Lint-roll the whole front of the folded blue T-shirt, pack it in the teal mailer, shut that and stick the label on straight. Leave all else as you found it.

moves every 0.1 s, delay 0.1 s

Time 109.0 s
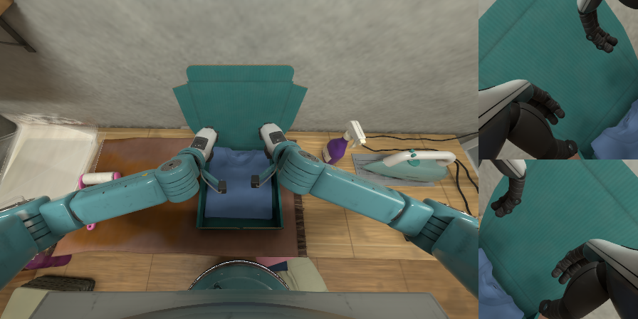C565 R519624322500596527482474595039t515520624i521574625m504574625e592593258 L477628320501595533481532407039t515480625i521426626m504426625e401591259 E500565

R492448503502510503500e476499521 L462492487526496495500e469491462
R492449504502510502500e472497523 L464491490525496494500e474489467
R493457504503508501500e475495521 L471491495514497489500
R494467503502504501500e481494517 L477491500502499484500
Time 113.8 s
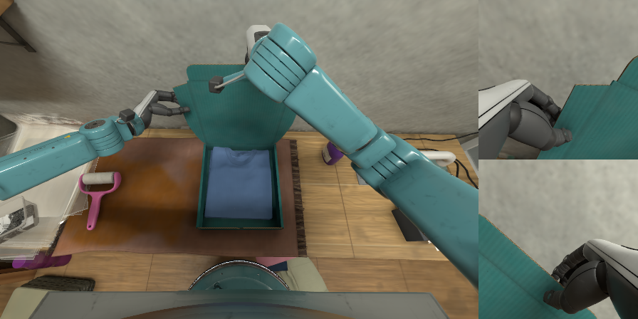C565 R508578346500593537501463593006t516536624i521558625m504554626e567580285 L459610346588542523525500403003t515462625i521442625m504445626e380570258 E500565

Rt500505500i500496500m500496500 Lt500500499i500505500m500500499
Rt499500500i500495500m500500499 Li500505500
R500500500i500495500m500500499 Lt500491498i500503499m500505498
Rt500503499i500499500m500497499 Lt502478492i499510495m500510496
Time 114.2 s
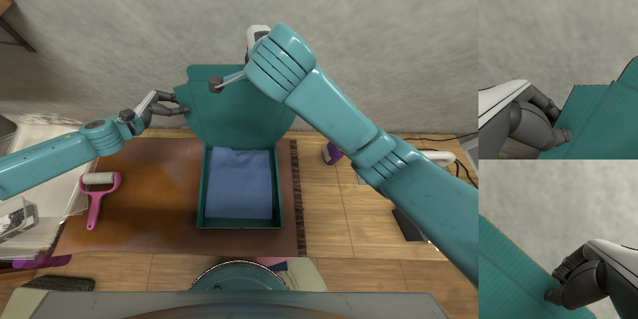C565 R508578346500593537500463593002t515536625i522554626m504554626e567580285 L459610346588542523525500403001t515462625i521447626m504445626e380570258 E500565

Rt501516495i499493497m500493498 Lt504467485i498517490m501514494
Rt503528488i498486492m501489495 Lt505465481i498520489m501515492
Rt504535482i498480489m501487493 Lt505466482i497519490
hold
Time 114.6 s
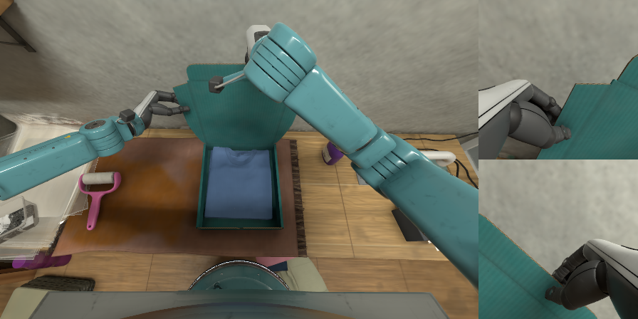C565 R508578346500593537500463593000t515540624i520553625m504552626e567580285 L459610346588542523525500403000t516459624i523448624m506446626e380570258 E500565

Rt505532484m502486493
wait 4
R501499500
hold
hold
R501500495506500500500t504532484m504486492
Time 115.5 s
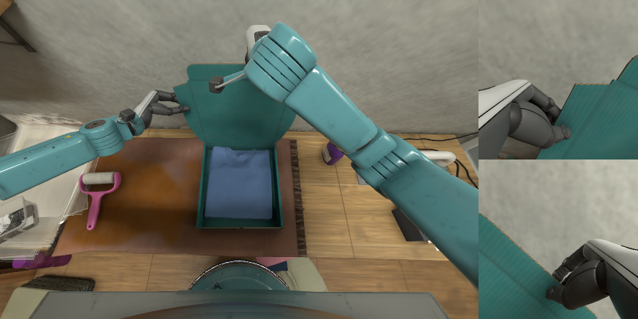C565 R508578346500593537500463593000t515540624i521552624m501552626e567580285 L459610346588542523525501403000t515459624i522448625m506446626e380570258 E500565

R501502491513500500500
R501503488516501500500
R500504488517501500500
R500506488518500500500
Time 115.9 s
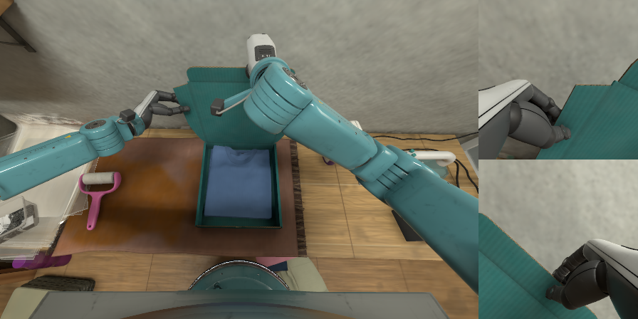C565 R508578342500583556501444583000t515541624i521553625m503552626e572585280 L459610346588542523525501403000t515459624i522448624m506446626e380570258 E500565

R500508489518500500500e515511485
R501510491518500500500e514509485
R501512492518500500500e512509484 Lt506466482
R501514492517500500500t503530485i498478489m503484491e511509484
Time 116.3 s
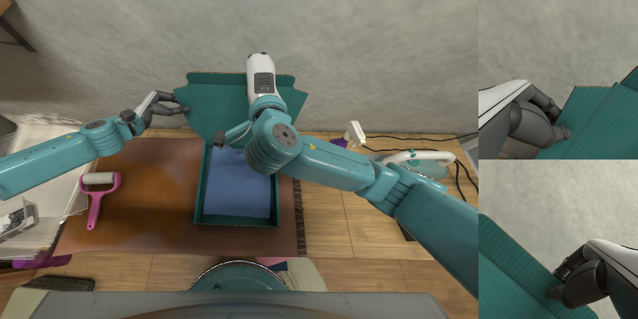C565 R508579339500567575501425567000t515542624i521555625m503553626e576589275 L459611346588542523525501403000t515459624i522448624m506446626e380570258 E500565

R501516494517500499500e509509486
R501518495517501499500t503528485i498476488m503483490e507508487
R502521496517501500500e505507489
R502523498517500499500t504529484i497478489m503485492
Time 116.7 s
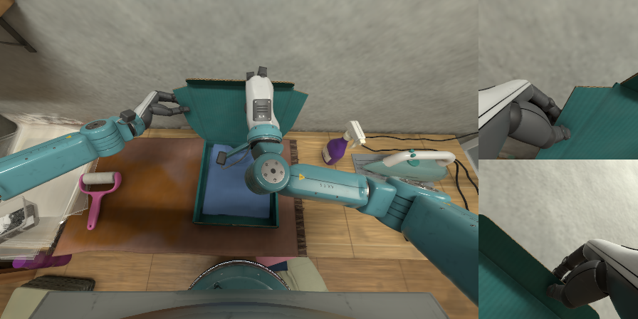C565 R507582336500541591501409541000t516544623i521556625m503554627e580593269 L459611346588543523525501403000t515459624i522448624m506446626e380570258 E500565

R502524499516500499500
R502524500515501499500 Lt507466482m499516491
R501523501515501499500
R501522501514500500500
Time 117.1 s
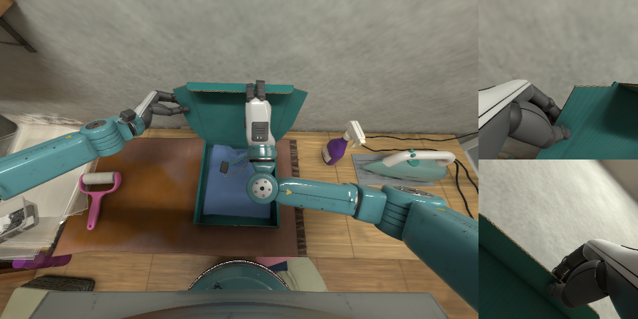C565 R508586335501518598500402518000t516545622i523556626m504556627e579594267 L459611346588542523525501403000t515459624i522448624m504446626e380570258 E500565

R501520501512500500500
R501515501506500499500
hold
hold
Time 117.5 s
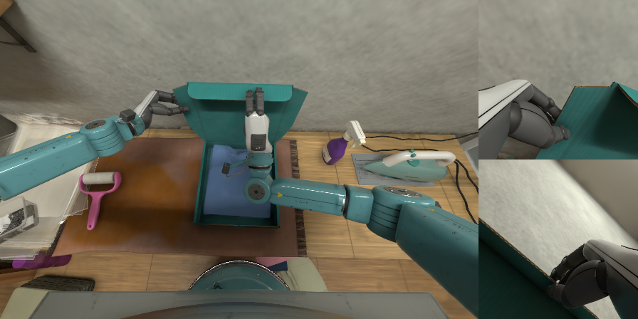C565 R508589335500501600500400501000t516543623i523555625m504556627e576595267 L459610346588542523525501403000t514459624i522448624m502446626e380570258 E500565

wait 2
R500501501500500500500
hold
Rt504530483i497479490m501484492
hold
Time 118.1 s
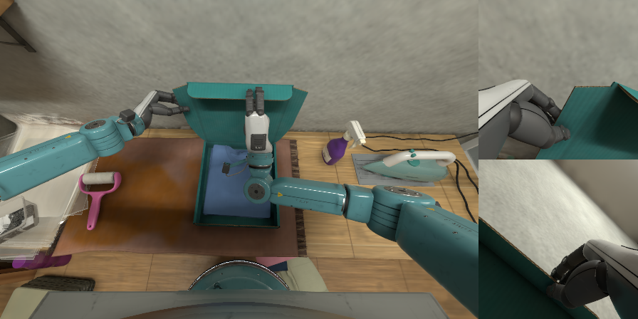C565 R507588334500500600500400500000t516543623i523555625m504555627e576595267 L459610346588542523525501403000t514459624i522448624m502446626e380570258 E500565

R500500500500500500500
hold
hold
hold
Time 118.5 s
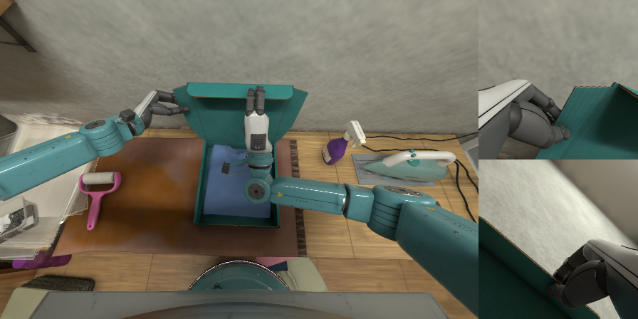C565 R507587334499499600500400499000t515544623i519555625m502555627e576595267 L459610346588542523525501403000t514459624i522448624m502446626e380570258 E500565

Lt509466482
Rt502516493i501489495m502492496
Rt500499500i500499500m500499500
Ri500501500m500501500
Rt500498500i499501500m500501500
Rt500498500i499501499m500501499
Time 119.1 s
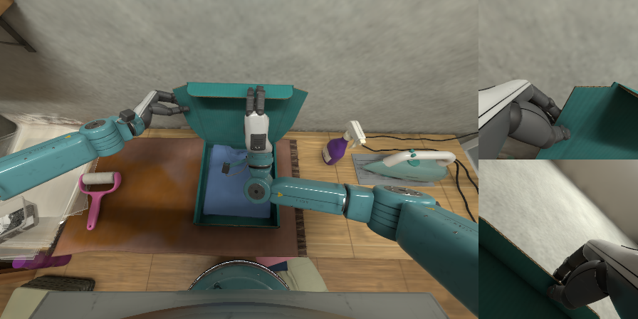C565 R507587334499499600500400499000t515542623i520558626m501557628e576595267 L459610346588542523525501403000t514459624i522448624m502446626e380570258 E500565

Rt500497500i499501499m500501499
Rt500492501i500505499m500507499
Rt500492501i501504499m502506498
R501502501i502503499m502503497
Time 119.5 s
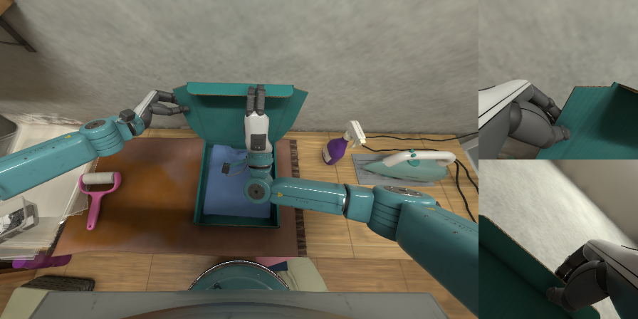C565 R507588334499499600500400499009t515539623i519563626m501563628e576595267 L459610346588542523525501403000t514459624i522448624m502446626e380570258 E500565

Rt501496500m502499496
Rt501498500i502498499m503497497
Rm503495498
Ri501497500
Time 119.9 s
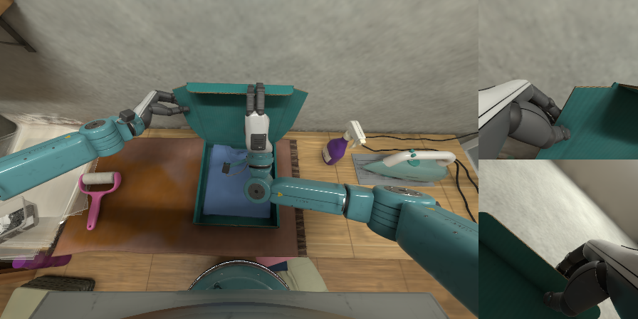C565 R507588334500499600500400499020t515532624i521567625m504567624e576595267 L459610346588542523525501403000t514459624i522448624m502446626e380570258 E500565

Ri500497500m501494499
Ri500496500m500494499
Rm499493499
Ri500496500m499493499 Lm503517490
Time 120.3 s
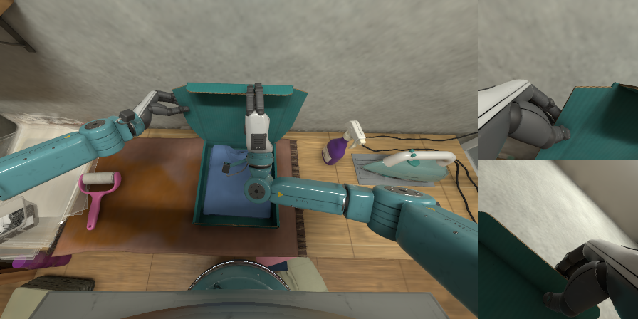C565 R508588334500499600500400499019t515532624i522566625m506565625e576595267 L459610346588542523525501403000t514459624i522448624m502446626e380570258 E500565

Ri499497500
Ri499497500m500493499
Rm500493498
hold
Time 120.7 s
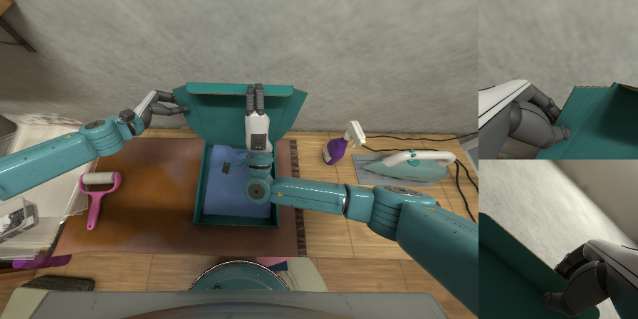C565 R507588334500499600500400499017t515532624i521564626m505563626e576595267 L459610346588542523525501403000t514459624i522448624m503446626e380570258 E500565

Rm499494497
hold
R500502501496500500500t500495500i500503499m499499497
R501501500488501500500t500489500i500511499m500506498
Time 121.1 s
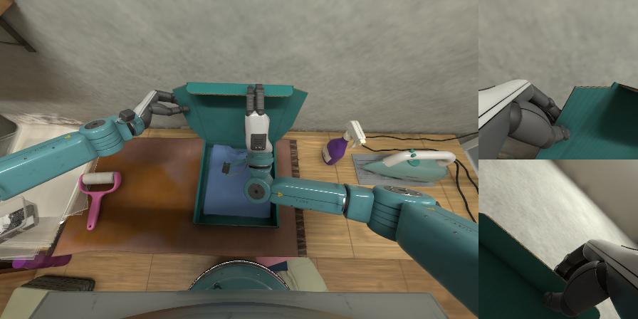C565 R507588334500500600500400500016t515532624i521564626m504563625e576595267 L459610346588542523525501403000t514459624i522448624m503446626e380570258 E500565

R502498497484501500500t500488501i499515499m500509499
R501490493482501500500t500492500i500511500m500509499
R500483490483500500500t500496500i500503500m500506499
R500479486485500500500i500497501m501504500
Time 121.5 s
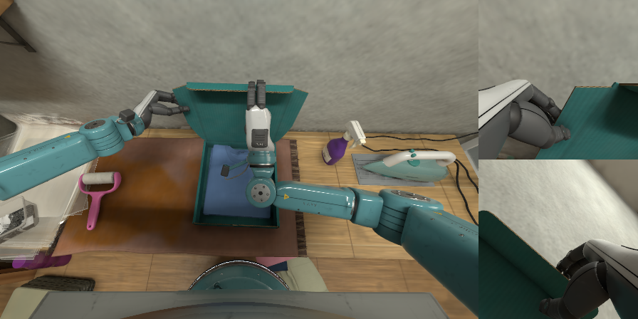C565 R508586332501523597500403523041t515520624i521578625m504574624e580596264 L459610346588542523525501403000t515459624i522448624m503446626e380570258 E500565

R500479484487500500500m501501501e501500499
R500481485490500500500m500499501e499500501
R500485488493500500500m500498501
R500492493496500500500
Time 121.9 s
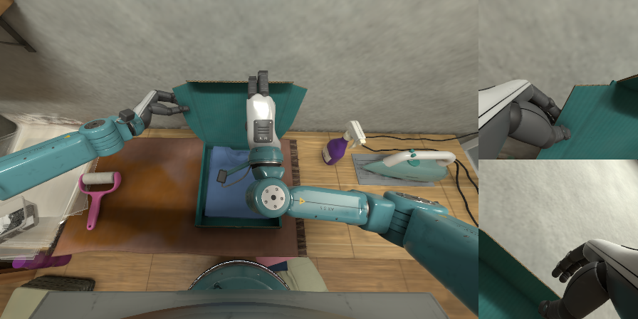C565 R508578326501540592500408540041t515519624i521574626m504575625e579596263 L459610346588542523525501403000t515459624i522448624m503446626e380570258 E500565

R500498498
hold
hold
hold
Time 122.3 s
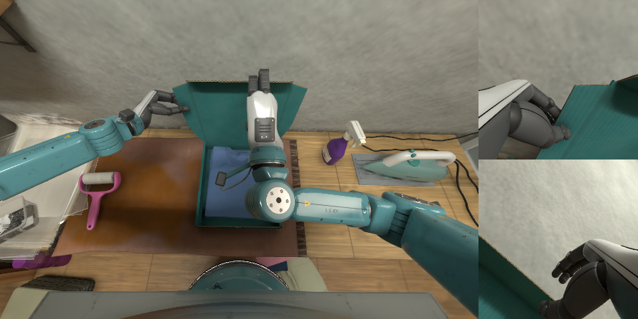C565 R508577325501542591500409542040t515519624i521574626m504574625e579596263 L459610346588542523525501403000t515459624i522448624m503446626e380570258 E500565

R509504500497499504500
R519509500494497508500
R534517500490495512500e541491485
R545523500486494516500e556482479
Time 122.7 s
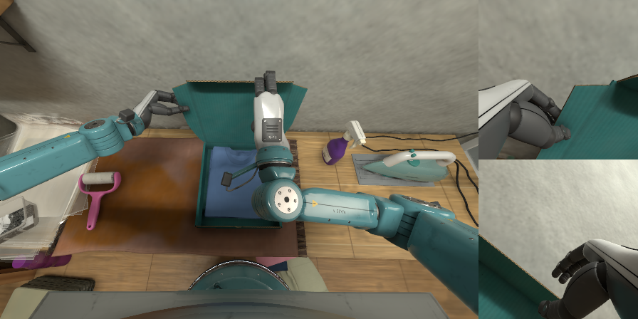C565 R513580324494548588506412548040t515519624i521574626m504574625e589594259 L459610346588542523525501403000t515459624i522448624m503446626e380570258 E500565

R553525499484494519500e564471473
R555526499483493520500e565460469
R554528500483493520500e561452469
R551527502483493520500e550448472
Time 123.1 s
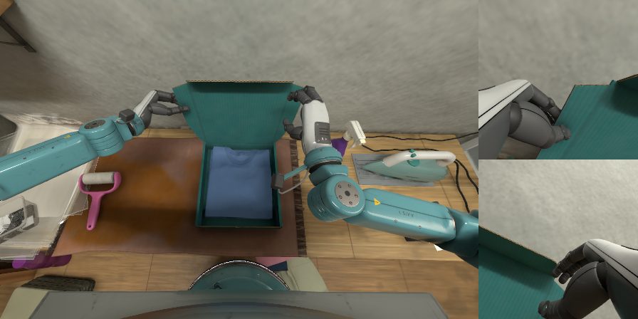C565 R532590324474561575520427566040t515519624i521574626m504574625e610584250 L459610346588542523525501403000t515459624i522448624m503446626e380570258 E500565

R543522506483494520500e536452479
R534517509483494519500e524460487
R528515513483493520500e516469492
R526514515483493521500e511476496
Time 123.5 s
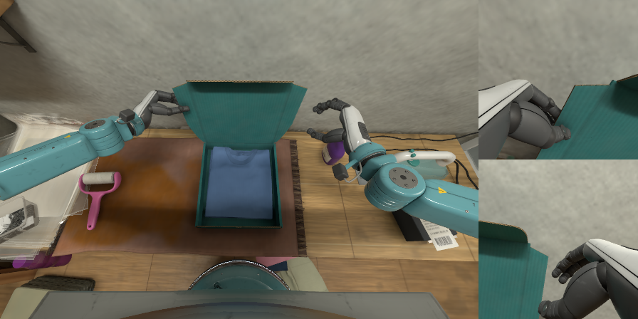C565 R549600325448566555530454584040t515519624i521574626m504574625e627564241 L459610346588542523525501403000t515459624i522448624m503446626e380570258 E500565

R524514516482493521500e506485499
R521514517483493520500
R513513521486494518500
R503512526490495516500
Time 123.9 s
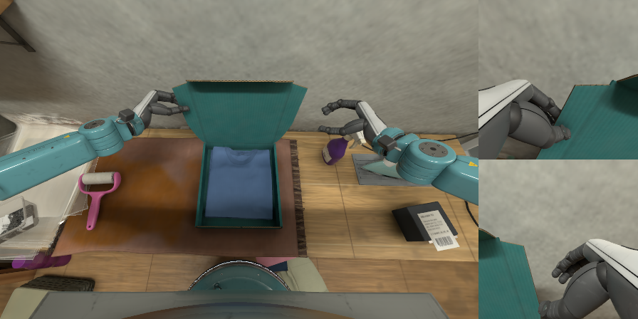C565 R560607332422555530529490595040t515519624i521574626m504574625e629558241 L459610345588542523525501403000t515459624i522448624m503446626e380569258 E500565

R490509529496497512500
R480506528500499507500
R477504520501500504500
R478502510
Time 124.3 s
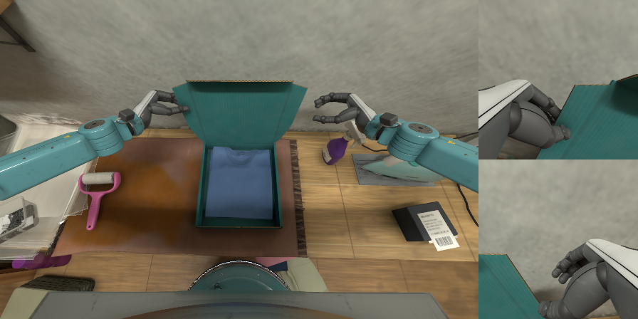C565 R554610344413543523526500597040t515519624i521574626m504574625e622566251 L459610345588542523525501403000t515459624i522448624m503446626e380569258 E500565

R479501503
R478500501
R480500500 Li498519490m502518490
R483500499
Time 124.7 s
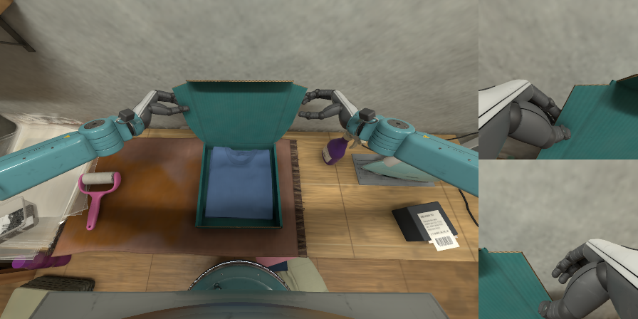C565 R545610345412542524526500597040t515519624i521574626m504574625e620568255 L459610345588542523525501403000t515459624i522448624m503446626e380570258 E500565

R490500500
Li499518491m500516491
hold
hold
